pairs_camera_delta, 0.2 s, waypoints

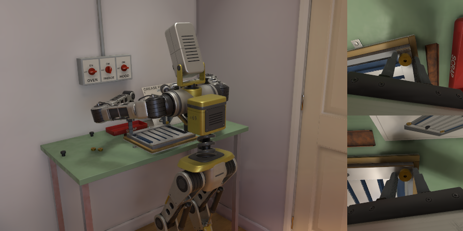R -45 38 2065, 3 96 27, 66 -22 72, 35. L -254 89 1909, 3 96 27, -20 -26 95, 35. Base. Camera 652, -3 -96 -27

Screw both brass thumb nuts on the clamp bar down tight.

R: position x=+0 y=+0 z=+0 rotation rx=-0.8 ry=-27.4 rz=-7.7 | L: rotation rx=-0.7 ry=-27.0 rz=-7.5 | base forward=+0 left=+0 turn_left=+0.0
